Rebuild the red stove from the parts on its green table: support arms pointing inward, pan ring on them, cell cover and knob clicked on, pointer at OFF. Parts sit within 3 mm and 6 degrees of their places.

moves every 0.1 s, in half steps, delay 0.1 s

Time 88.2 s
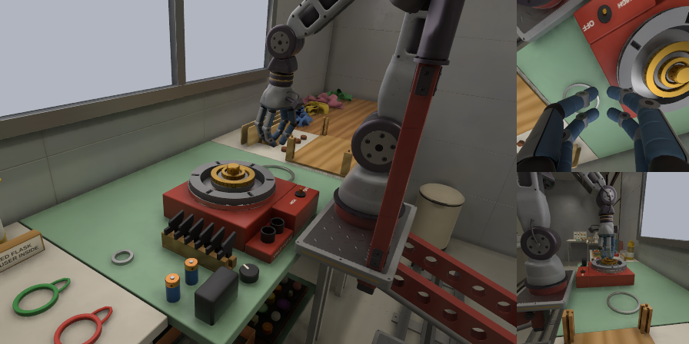C525 R515578464498600506415501448007t518488646i518511646m482511646r482488646e584456431

R472510396501542502500t500496502i500506503m500505503r500495503
R472510396501544502500m500504502r500496502
R472512398503544503500
R472514398502542501500
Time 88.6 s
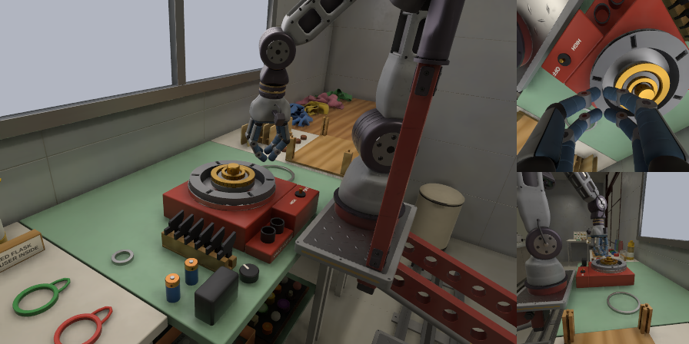C525 R509580439499599511402501482007t518488646i518511646m482511646r482489646e580456435

R472516398502542501500
R472518398502542501500
R472520398502542499500
R472526398502542499500
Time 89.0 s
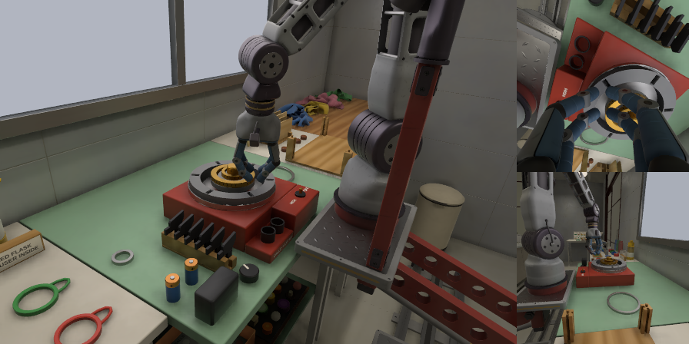C525 R504583420501599514400500509008t518488646i518512647m482512647r482488647e569456432

R474532403502542499500
R476542419502540499500
R482548439502534499500
R490532465500520500500
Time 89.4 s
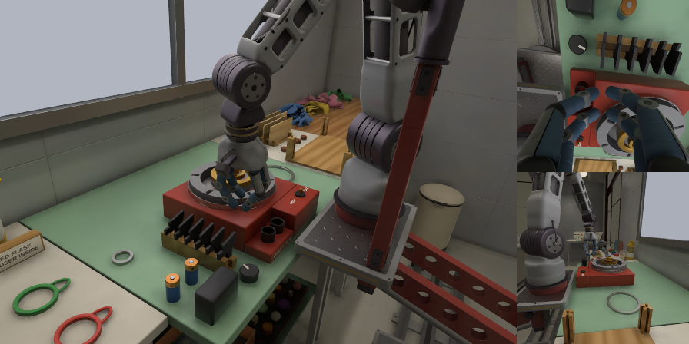C525 R498592398507598516409499542008t518488646i518512647m482512647r482488647e548461419

R497512488
hold
hold
hold
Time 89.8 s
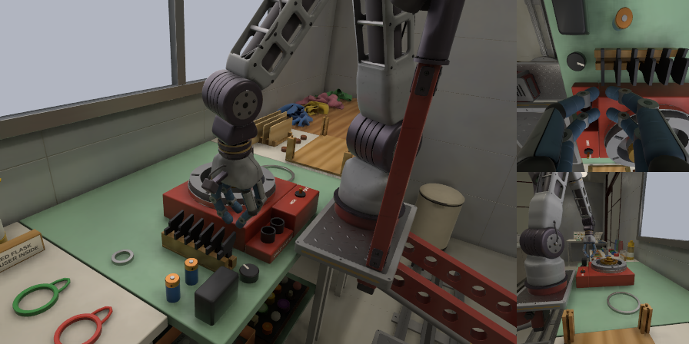C525 R497594395508598516412499547008t518488646i518512647m482512647r482488647e546462417

hold
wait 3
R488508481499502498500
R479516462499504498500
R482528466
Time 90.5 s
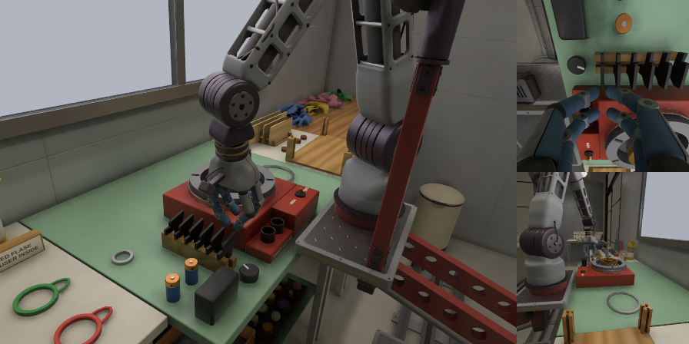C525 R495596391509598515413500548008t518488646i518512647m482512647r482488647e543463414

R490534480498502501500
R495536491498502501500
R499528496
R499516498
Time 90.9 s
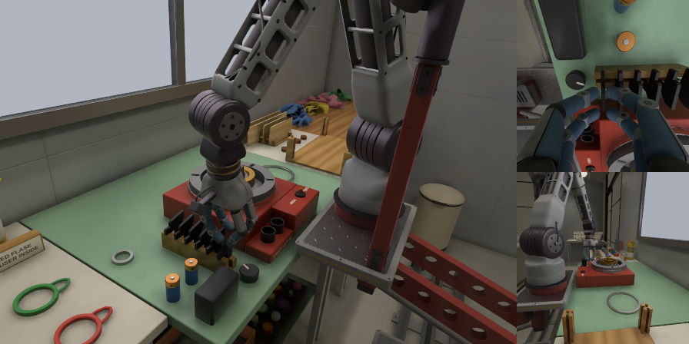C525 R494603389509599515413501550008t518488646i518512647m482512647r482488647e538466411

R500504500
hold
hold
Rt500503500i500497500m500496500r500504500
Rt500505500i500495500m500495500r500505500
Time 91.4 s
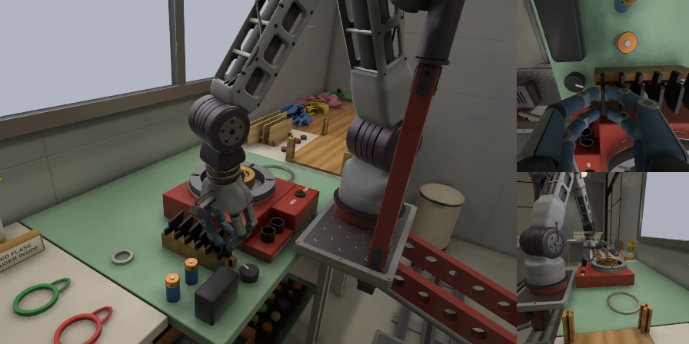C525 R494604388509599514413501549008t518488646i518512647m482512647r482488647e537467410

Ri500495500m500495500r500506500
Rt501500500i500499500m500499500r500502500
Rt500506497i500490495m500490495r500510495
Rt500512494i500481490m500481490r500519490
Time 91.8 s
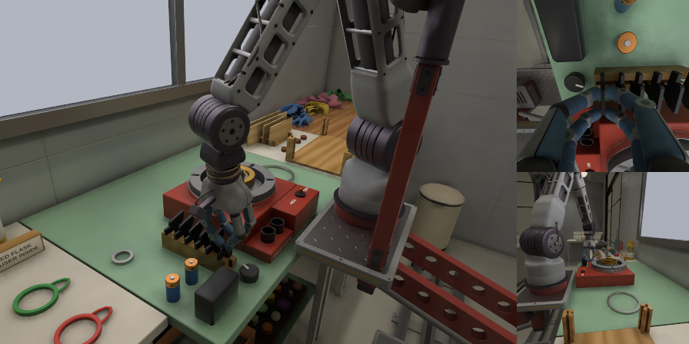C525 R494604388509599514413501549003t519490647i518509647m482510647r482491647e537467410

Rt500517491i500476486m500475486r500524486
hold
R500492500i500478488
R500478500t500515492
R500462500
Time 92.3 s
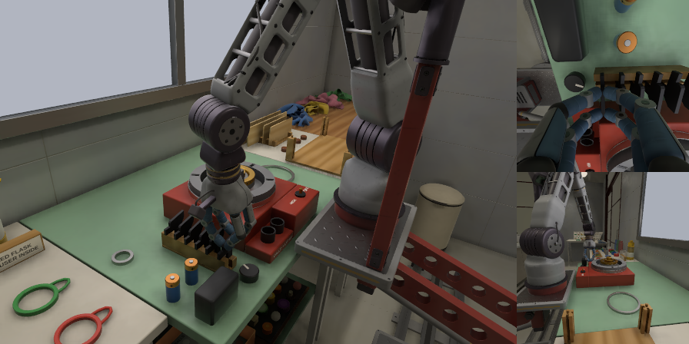C525 R494603388509599514413501549000t518492646i518508646m482508646r482492646e537466410

R500448500
R502436514
R506430534
R510432555
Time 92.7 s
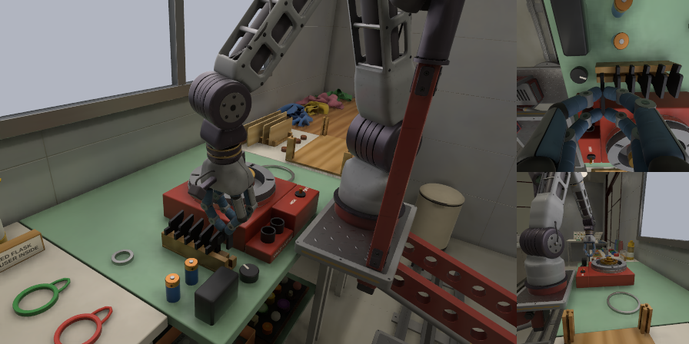C525 R494591391509599514413500549000t518492646i518508646m482508646r482492646e548461418

R514440575
R516448591
R516458597
R516466599
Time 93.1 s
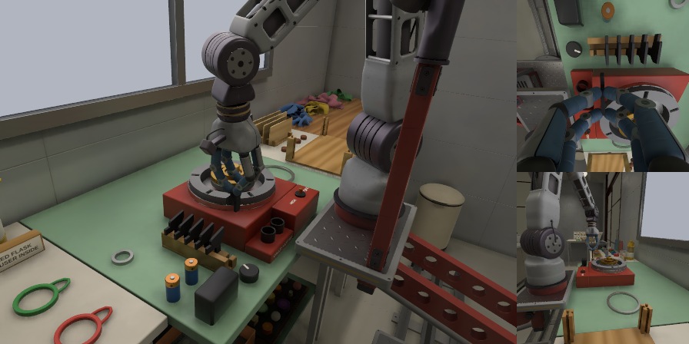C525 R497578408509599514413501549000t518492646i518508646m482508646r482492646e561457429

R517470601501502498500
R518474603
R518480605
R518486605
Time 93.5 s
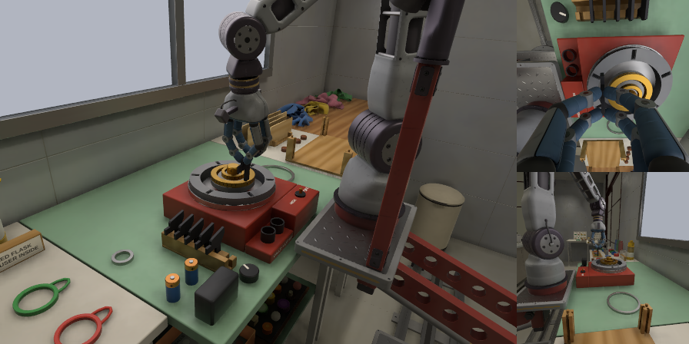C525 R500572427510599513414502550000t518492646i518508646m482508646r482492646e570456434

R516492606
R516500604
R516508599
R513520580
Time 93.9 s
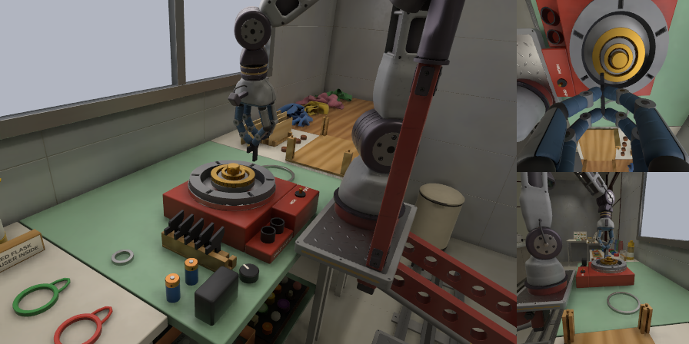C525 R504571452510599513414502550000t518492646i518508646m482508646r482492646e576456435

R506534550
R503534524501500498500
hold
R500504500500500500500
